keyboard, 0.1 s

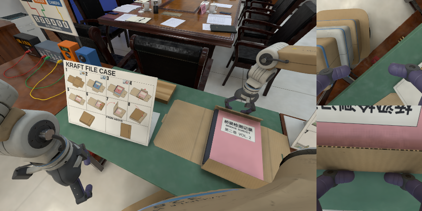R 398 537 431, 1 100 0, -91 0 41, 39, tips 0 -28 130, 0 28 131. L -191 404 98, 2 100 0, -38 1 92, 52, tips 0 34 133, 0 -34 133. Base. Head -23 49. Camera 563, 0 75 66, 100 0 0

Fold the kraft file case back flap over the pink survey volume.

R> a3 r1 s6 x1
